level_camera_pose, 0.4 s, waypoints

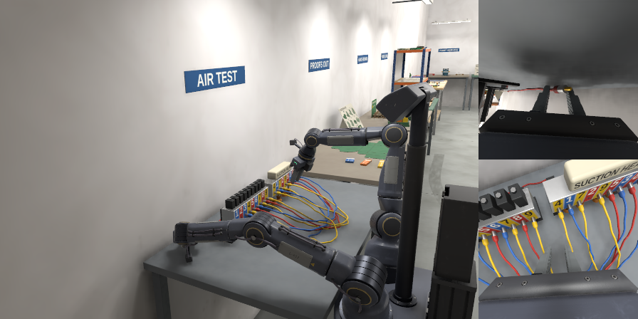R 231 549 1578, -30 91 30, 71 0 71, 24. L -232 731 1399, -4 53 85, -100 0 -5, 32. Base. Camera 746, -1 27 96, 100 4 0
R558637645470591530571500571024 L442683600496553585400500495032 B500500500

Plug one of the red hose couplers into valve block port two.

L444683599496553585400500495000
